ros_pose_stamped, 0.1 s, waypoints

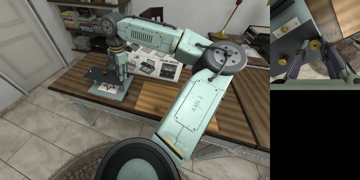R 656 106 152, 0 -1 -100, -68 -73 0, 27. Base. Camera 234 4 519, 66 4 -75, 6 -100 0
pose: {position: {x: 0.6564, y: 0.1061, z: 0.1520}, orientation: {x: 0.930, y: -0.368, z: 0.004, w: 0.004}}
gripper: {position: 0.0271}
base: {forward: 0.0000, left: 0.0000, turn_left: 0.000}

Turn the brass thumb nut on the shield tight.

pose: {position: {x: 0.6566, y: 0.1065, z: 0.1522}, orientation: {x: 0.865, y: -0.502, z: 0.005, w: 0.002}}
gripper: {position: 0.0002}
base: {forward: 0.0001, left: 0.0002, turn_left: 0.000}
